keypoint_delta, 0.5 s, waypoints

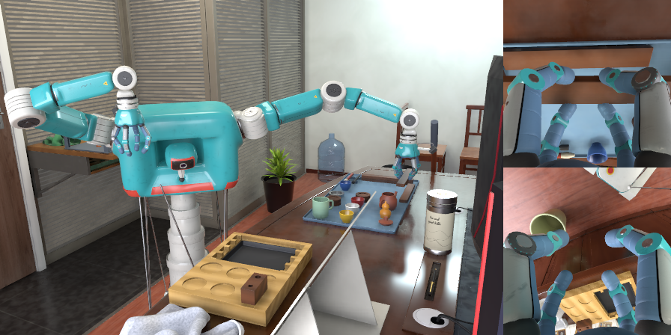R -368 284 1281, 0 100 1, 100 0 -7, 51, tips 0 -32 123, 32 0 123, 0 32 123, -32 0 123. L 563 480 1571, -1 100 1, 28 1 -96, 37, tips 0 25 123, 25 0 122, 0 -25 122, -26 0 123. Base. Camera 564, -1 26 96, 100 3 0

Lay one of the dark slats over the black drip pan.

R500500500495500500504500499t500500501i500500500m500500500r500500500 L360490368481501514520501489t500488495i483500493m500517492r518500492 B500500500
